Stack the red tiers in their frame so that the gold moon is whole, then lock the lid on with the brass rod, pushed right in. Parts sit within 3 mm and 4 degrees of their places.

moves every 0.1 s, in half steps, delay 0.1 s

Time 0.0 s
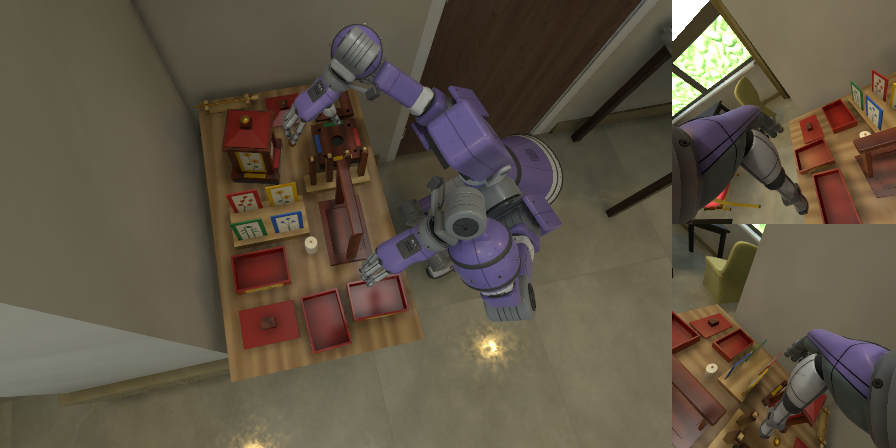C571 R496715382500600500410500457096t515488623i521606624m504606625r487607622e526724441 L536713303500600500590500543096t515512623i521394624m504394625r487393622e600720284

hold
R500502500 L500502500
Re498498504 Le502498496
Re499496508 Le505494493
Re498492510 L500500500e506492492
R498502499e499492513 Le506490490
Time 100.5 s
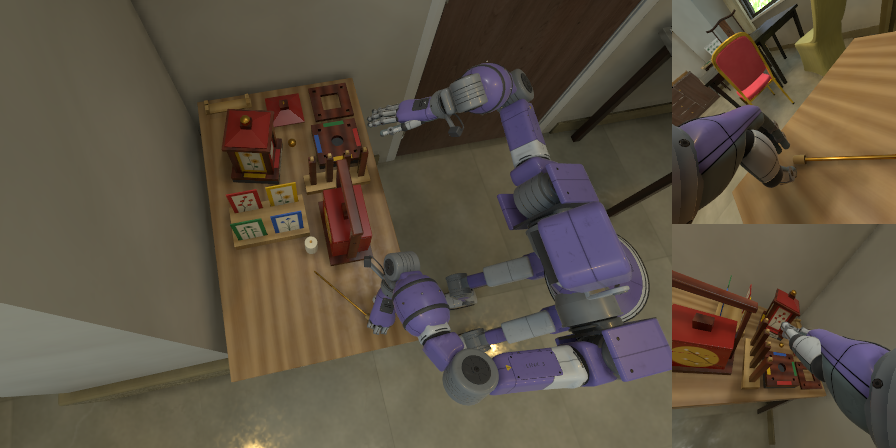C571 R555741396499600499404500529024t557602576i525637604m504644610r483641603e628736428 L538798287496600504524497597029t515475624i521431626m504431625r488430622e578729245

Rt485464513i493418523m501402483r505410500
Rt472455503i498425507m502421456r507407463
Rt470460495i500455498m503462457r506445445
Rt480476494i500484496m501492479r503485461
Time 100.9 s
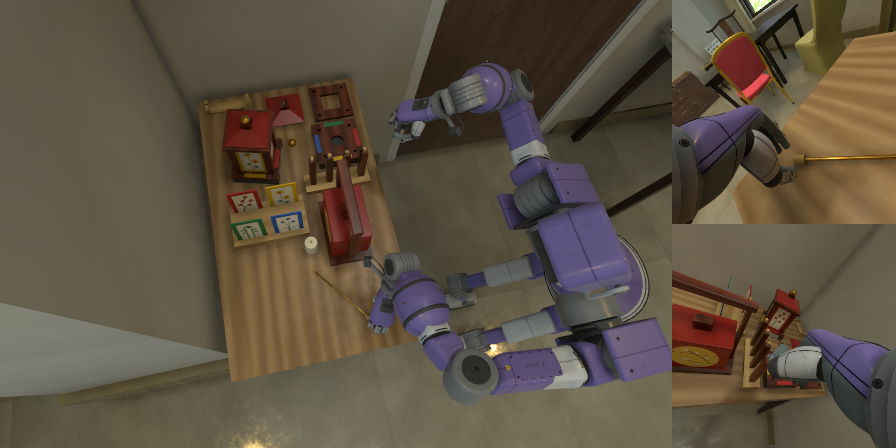C571 R555741396499600499404500529000t533557585i517551626m506545583r490541581e628736428 L538798287496600504524497597029t515475624i521431626m504431625r488430622e578729245

Rt489487496i500496499m501498493
Rt496498497m500500494r500500496
Rt499499498i500499500m500500496 Lm500507501
Rt499500498
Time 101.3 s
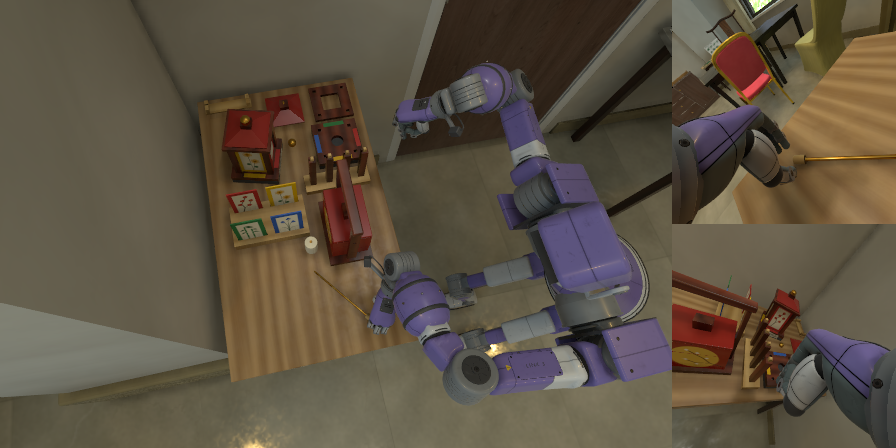C571 R555741396499600499404500529000t523544582i517548625m506544575r490540566e628736428 L538798287496600504524497597028t515475624i521431626m504432625r488430622e578729245

Lm500507501
Lm500506499
Rt499500499
hold
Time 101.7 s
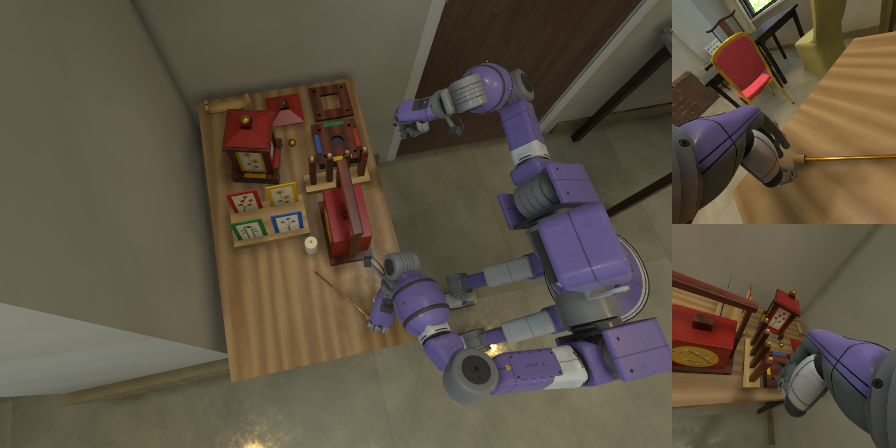C571 R555741396499600499404500529000t522544581i517548624m506544575r490540566e628736428 L538798287496600504524497597024t515475624i521431626m504441625r488430622e578729245

hold
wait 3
L498508495498506499500
L497516490498514499500
L498526488497516501500
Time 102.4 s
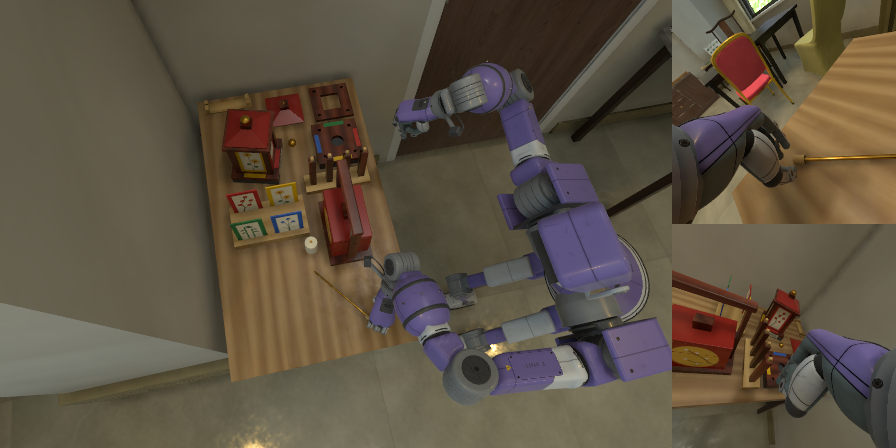C571 R555741396499600498404500529000t521544580i517548624m506544575r490540566e628736428 L537799286496600504526497596023t515475624i521431626m504442625r488430622e578729244

L498532488497514501500
L498536495
L496536500500504500500
L492526508
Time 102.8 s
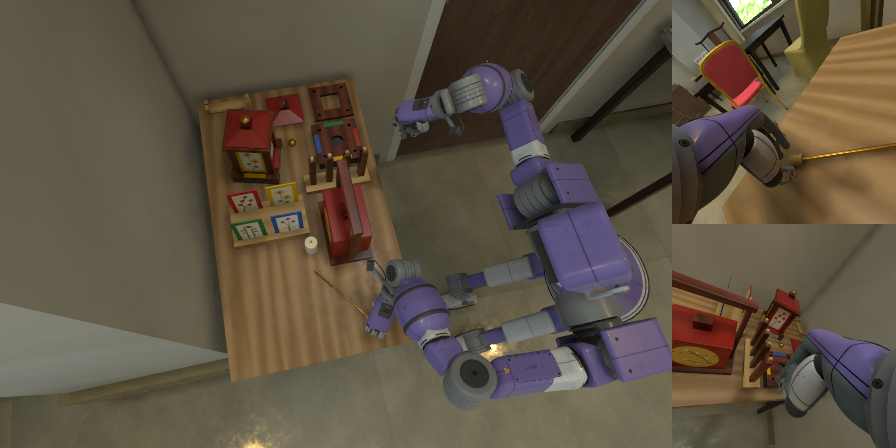C571 R555741396499600499404500529000t521544580i517548624m506544575r490540566e628736428 L537806284497600503534498594023t515475624i521431626m504442625r488430622e578733244

L489512511
L492504508
L496502505
Lm500500501
